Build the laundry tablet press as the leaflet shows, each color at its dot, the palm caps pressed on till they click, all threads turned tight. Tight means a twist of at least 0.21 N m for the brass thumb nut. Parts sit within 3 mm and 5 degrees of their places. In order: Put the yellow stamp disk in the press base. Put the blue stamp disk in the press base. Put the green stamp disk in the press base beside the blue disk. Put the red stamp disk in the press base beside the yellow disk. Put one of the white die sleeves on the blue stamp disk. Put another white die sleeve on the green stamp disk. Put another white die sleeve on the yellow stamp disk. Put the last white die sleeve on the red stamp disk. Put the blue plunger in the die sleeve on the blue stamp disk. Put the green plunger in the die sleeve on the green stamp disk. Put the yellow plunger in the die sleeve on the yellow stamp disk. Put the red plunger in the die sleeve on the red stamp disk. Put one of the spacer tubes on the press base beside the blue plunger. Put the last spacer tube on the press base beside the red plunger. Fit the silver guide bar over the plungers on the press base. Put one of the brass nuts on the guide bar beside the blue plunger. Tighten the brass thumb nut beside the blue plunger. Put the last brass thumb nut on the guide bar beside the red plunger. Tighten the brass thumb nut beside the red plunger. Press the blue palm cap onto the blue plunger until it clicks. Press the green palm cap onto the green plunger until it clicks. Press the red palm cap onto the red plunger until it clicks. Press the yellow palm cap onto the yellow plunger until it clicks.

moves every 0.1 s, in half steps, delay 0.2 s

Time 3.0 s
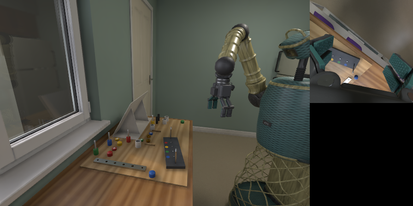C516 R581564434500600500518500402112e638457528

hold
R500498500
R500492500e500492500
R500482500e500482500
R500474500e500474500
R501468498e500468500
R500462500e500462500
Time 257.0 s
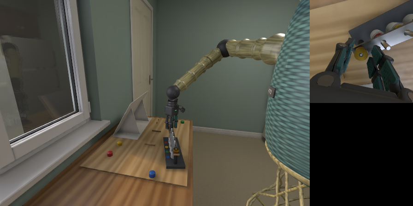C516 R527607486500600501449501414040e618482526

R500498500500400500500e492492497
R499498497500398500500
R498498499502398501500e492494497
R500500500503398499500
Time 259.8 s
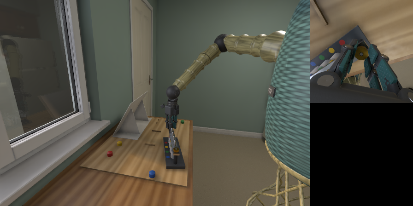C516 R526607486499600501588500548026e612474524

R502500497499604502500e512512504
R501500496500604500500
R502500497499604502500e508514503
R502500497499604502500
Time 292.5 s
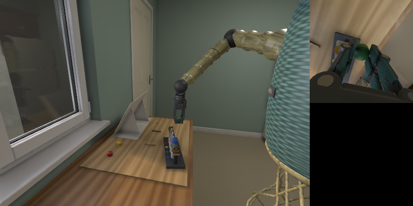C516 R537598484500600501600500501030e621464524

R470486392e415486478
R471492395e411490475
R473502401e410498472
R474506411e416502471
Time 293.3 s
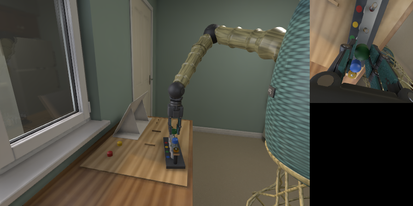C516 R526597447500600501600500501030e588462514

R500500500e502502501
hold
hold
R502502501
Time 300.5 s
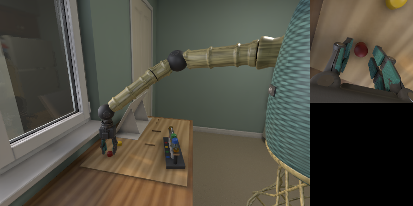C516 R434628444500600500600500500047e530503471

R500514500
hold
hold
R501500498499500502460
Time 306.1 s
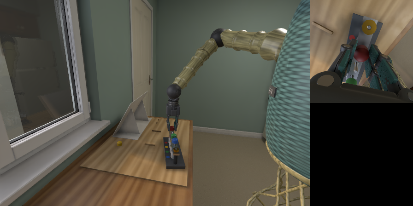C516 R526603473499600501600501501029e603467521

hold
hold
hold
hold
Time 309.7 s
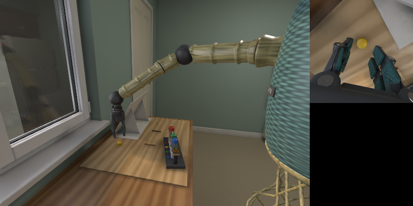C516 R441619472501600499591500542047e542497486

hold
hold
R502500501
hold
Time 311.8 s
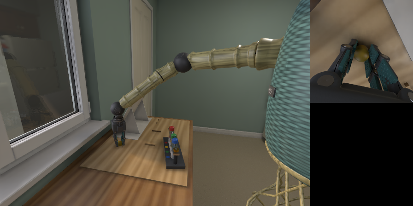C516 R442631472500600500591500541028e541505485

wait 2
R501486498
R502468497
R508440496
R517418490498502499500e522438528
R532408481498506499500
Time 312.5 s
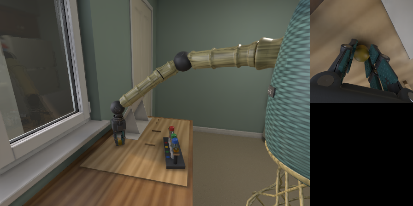C516 R442627472500600500591500541028e542499486

R551412472500510500500
R569428463500512500500e541422536
R582444455499514497500e545432533
R593464453499516497500e544444531
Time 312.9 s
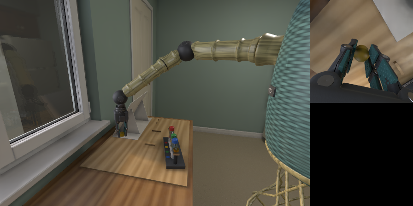C516 R450608468498600501593501537028e550482494

R596474452498516499500e544448528
R602480458498516499500e547452527
R605480468499516497500e548454526
R610480478499516497500e556462531
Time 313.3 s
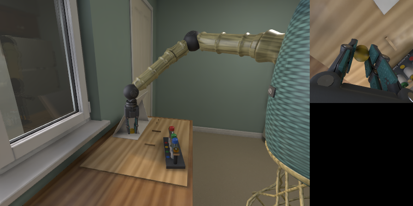C516 R470601458498600501597502526028e559470500

R610480488499516497500e562464533
R611482501498516499500e572468537
R610484510498516499500e579476540
R610484517499516497500e585478539
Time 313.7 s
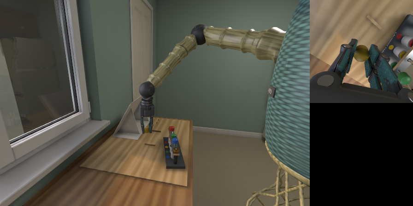C516 R493597454499600501599501514028e573461507

R608488523501516498500e586488537
R601500523501512498500e583496535
R588514520499508497500e568504528
R558524511e539512517
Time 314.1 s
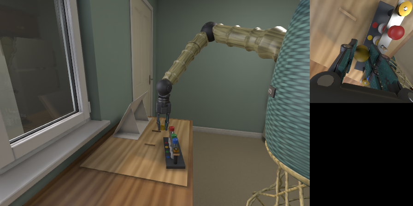C516 R519594459498600501600502502028e591458515

R527524504
R507516500
hold
hold
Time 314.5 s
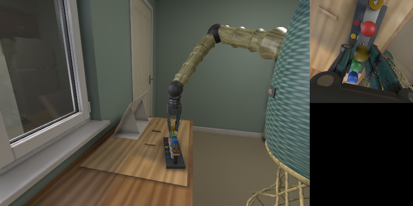C516 R527598460500600501600500501028e596461517

hold
R500502500
R499504502
R500506500502500501500
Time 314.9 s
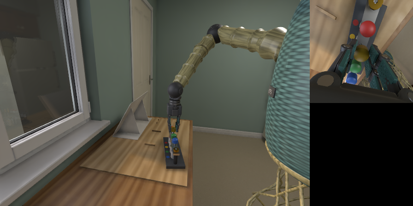C516 R527599460500600501600500501028e596461517

R500508500
R501510498
R500510500
R498510499
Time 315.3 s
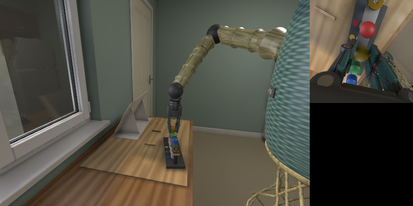C516 R527600461499600501600501501028e595462517

R498508499
R501508498
R501510498
R501510498
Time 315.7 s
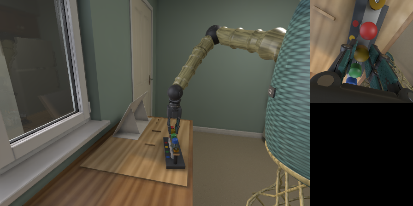C516 R527602461499600501600501501028e594463517

R500512500
R500516500
R500520500
R499500502
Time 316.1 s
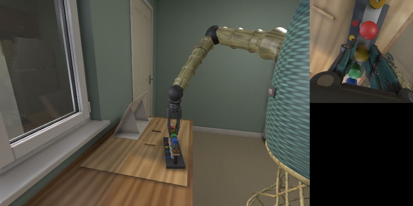C516 R527603460499600501600501501028e593463517

hold
R500502500
hold
hold
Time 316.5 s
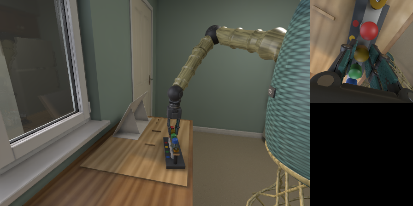C516 R526603461499600501600501501028e593463517

hold
R500502500500500500518
hold
R501500498
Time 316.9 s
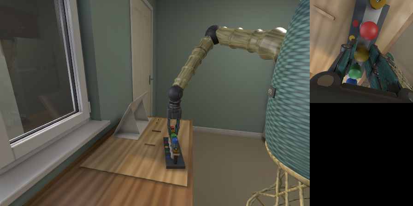C516 R526603460499600501600501501028e593463517

R501498498
R501496498
R500486500
R500470500
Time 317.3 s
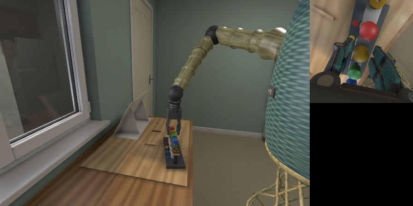C516 R527603461499600501600501501047e593463517

R501442498e532470503
R505414493500500500540e547458503
R518400488500500500540e558450504
R534400479500500500540e564450503
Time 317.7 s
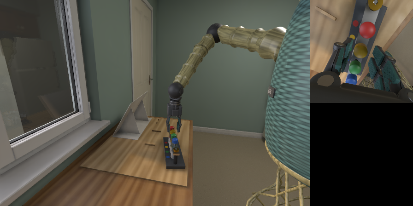C516 R527592460499600501600501501051e600456517

R553416469498500499528e567462502
R565440462e561474503
R553470469e538488502
R534496479e513500502
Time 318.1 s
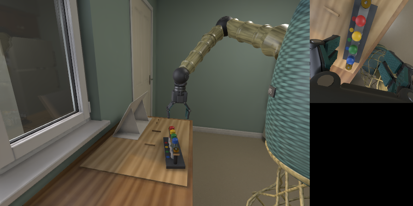C516 R536575455498600501600502501100e614448518

R514508490e501506503
R505504496
hold
hold
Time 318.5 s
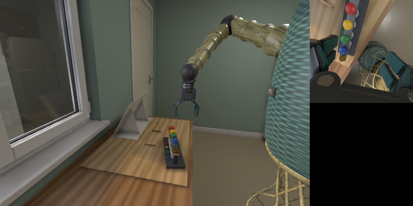C516 R542573452499600500600501501100e616448519

hold
hold
R497500498
R497502498
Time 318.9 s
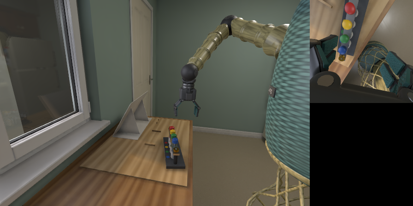C516 R542573452499600500600501501100e616448519

hold
hold
hold
hold
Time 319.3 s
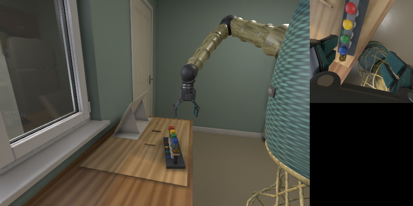C516 R542574452499600500600501501100e616448518

hold
hold
hold
hold
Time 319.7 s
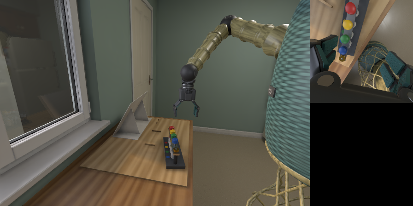C516 R542574452499600500600501501100e616448518

hold
hold
hold
hold
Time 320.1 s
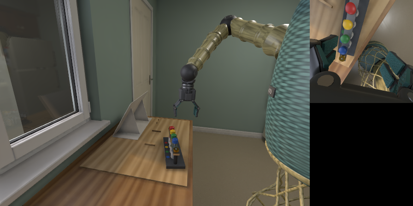C516 R542574452499600500600501501100e616448518

done
